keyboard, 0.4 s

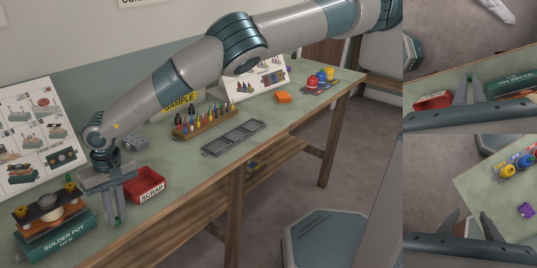R 779 452 1809, 0 100 0, -99 0 -14, 62. L -218 625 621, 0 100 -1, -80 0 -60, 15. Base. Camera 651, 0 52 86, 100 0 0

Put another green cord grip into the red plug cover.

L> d4 r31 w3 x5
